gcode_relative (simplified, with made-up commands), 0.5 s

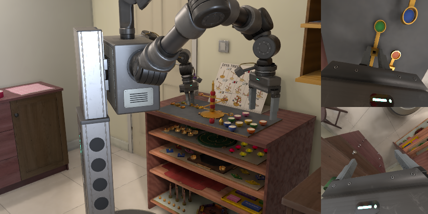R 382 -495 271, 0 0 -100, 0 100 0, 110. L 522 450 26, 8 -19 -98, -93 -36 0, 21. Base. Camera -263 -1435 619, 29 91 -29, 95 -30 -2

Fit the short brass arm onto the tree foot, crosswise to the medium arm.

T2 G91 G1 X4.3 Y-19.1 Z45.7 A0.1 B0.1 C9.0 S14.8
